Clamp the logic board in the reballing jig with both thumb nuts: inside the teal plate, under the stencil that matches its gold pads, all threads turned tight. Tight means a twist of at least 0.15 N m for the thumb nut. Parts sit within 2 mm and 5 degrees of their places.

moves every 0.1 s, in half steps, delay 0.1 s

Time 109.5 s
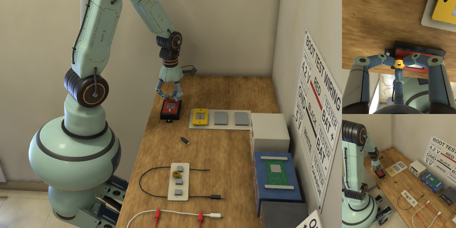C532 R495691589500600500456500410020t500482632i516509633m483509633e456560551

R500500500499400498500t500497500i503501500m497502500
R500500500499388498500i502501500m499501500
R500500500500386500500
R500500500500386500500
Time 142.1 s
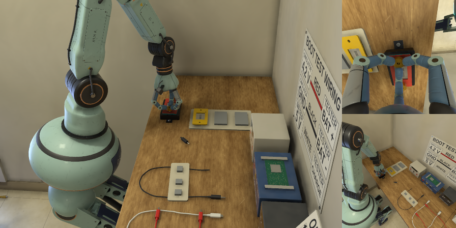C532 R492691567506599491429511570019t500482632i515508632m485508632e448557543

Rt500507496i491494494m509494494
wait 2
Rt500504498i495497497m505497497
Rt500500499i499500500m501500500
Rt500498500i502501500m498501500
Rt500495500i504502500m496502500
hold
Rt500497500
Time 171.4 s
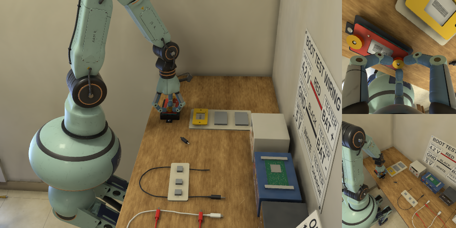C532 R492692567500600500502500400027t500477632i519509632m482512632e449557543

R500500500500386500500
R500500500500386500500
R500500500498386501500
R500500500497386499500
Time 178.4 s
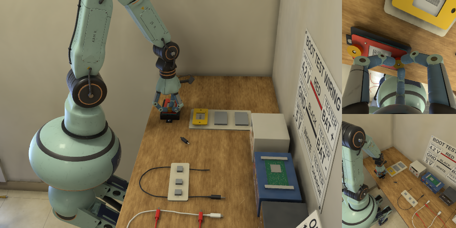C532 R492692567500600500465500406019t500483632i517503632m488513632e449557543

hold
Rt501513492i473502483m513480484
hold
R499500498500516500500t501513492i473503482m513479483
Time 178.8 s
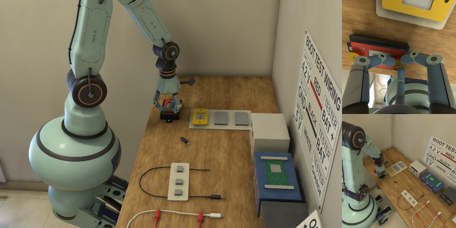C532 R492692567500600500455500410019t500483632i517503632m488513632e449557543

R499502498500544500500
R497502499501546502500t501513492i473504483m513478483
R497500499501526502500
hold
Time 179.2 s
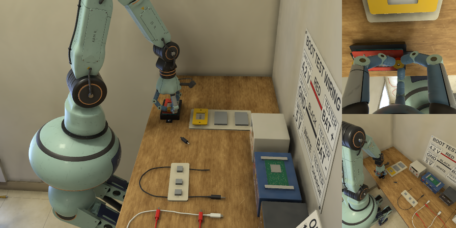C532 R492692567500600500436500424019t500483632i517503632m487513632e449557543

Rt501513492m513477482
hold
Rt500507496i485499491m508487492
Rt500501500i499500500m501500500
Rt500498500i502501500m498501500
Rt500496500i504503500m496502500
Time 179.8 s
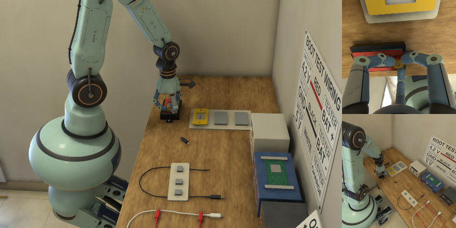C532 R492692567500600500434500425019t500482632i517503633m488513632e449557543

Rt500489500i510508500m489504500
R500502500t500485501i511512500m488504500
Rt500490501i507509500m490502500
Rt500496500m494500500
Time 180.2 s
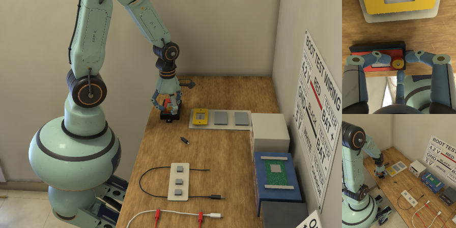C532 R492692567499600500434500425041t500470633i526511633m478516632e449557543

Rt500501500i500502500m497499500
Ri499501500
R500492500
R500478500
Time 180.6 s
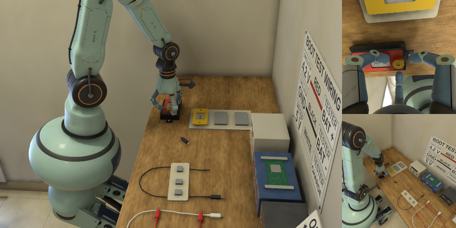C532 R492692567499600500434500425045t500469633i527515632m474516632e449557543

R500462500499500498500
R503448501500498496500
R508432502502498492500
R518414506505500485500
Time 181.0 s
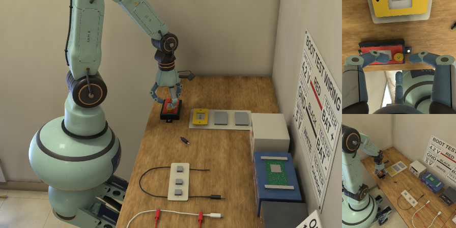C532 R492682567502600500435502424045t500470633i527515632m474516632e441555540

R528408511509500480500
R538410516510500478500
R547422518507500481500
R552432520505502485500
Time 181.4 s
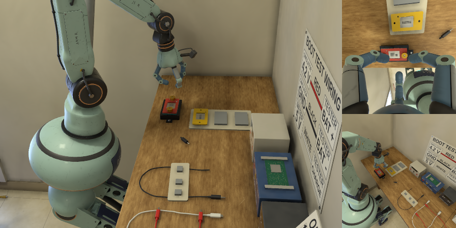C532 R500662570517598506436516425045t500469633i527515632m474516632e425554532

R546448517504502491500
R533466512
R520482506501500497500
R509494504
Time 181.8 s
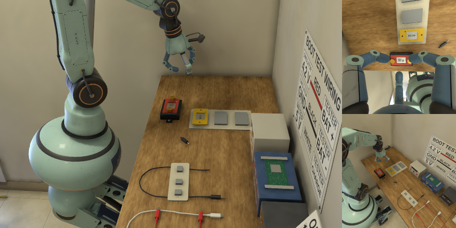C532 R509653573523597508437521426045t500469633i527515632m474516632e424554531

hold
hold
hold
hold
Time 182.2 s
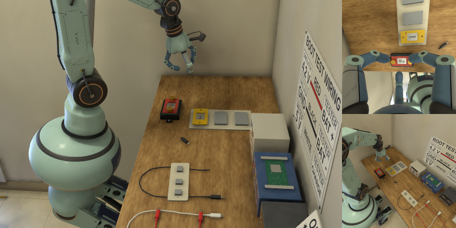C532 R509652573524597508437522426045t500469633i527515632m474516632e425554532

hold
hold
hold
hold
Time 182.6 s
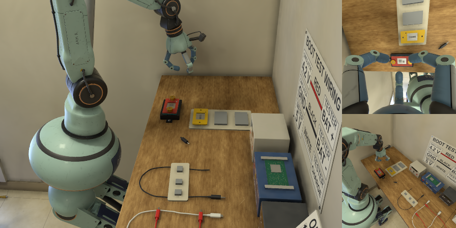C532 R509652573524597508437522426045t500469633i527515632m474516632e425554532

done
